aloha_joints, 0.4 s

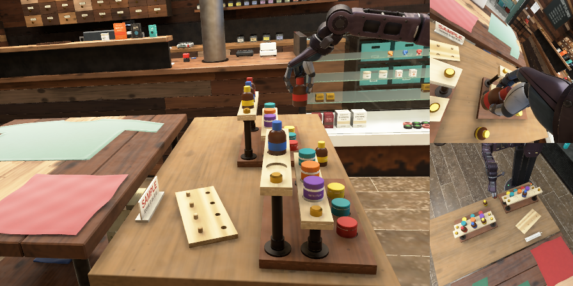R joints 114 62 -103 77 86 -65 21, 579 -386 267, 0 0 -100, 100 -9 0, 33, tips 13 15 105, 20 61 105, 5 62 105, -9 36 47, -18 35 42. Torso joints 624. Base. Camera 306 570 477, 47 -81 -34, -87 -48 -7
[1.988, 1.091, -1.806, 1.351, 1.500, -1.137, 0.366, 0.41, 0.013, 0.015, 0.105, 0.020, 0.061, 0.105, 0.005, 0.062, 0.105, -0.009, 0.036, 0.047, -0.018, 0.035, 0.042, 0.624, 0.000, 0.000, 0.000]

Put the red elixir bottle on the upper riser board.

[1.983, 1.008, -1.786, 1.471, 1.588, -1.106, 0.311, 0.23, 0.014, 0.034, 0.101, 0.019, 0.052, 0.104, 0.005, 0.053, 0.102, -0.009, 0.035, 0.047, -0.018, 0.035, 0.043, 0.624, 0.000, 0.000, -0.001]
